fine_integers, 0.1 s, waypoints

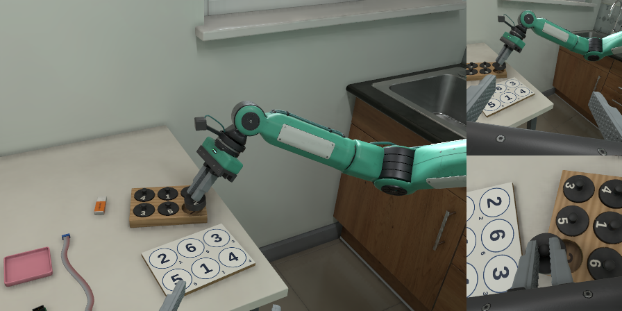R 792 -281 885, 46 43 -78, 68 -73 0, 13. L 611 153 1065, 1 -99 -13, -100 0 -6, 110. Camera 526 523 1521, 19 -83 -53, -97 -24 3
79194,-28090,88521,-25562,-10088,-9052,1326,61064,15325,106488,12791,-13475,11912,11000

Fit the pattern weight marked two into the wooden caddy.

80365,-30222,86494,-24976,-9743,-10124,36,61036,15356,106490,12786,-13483,11920,11000
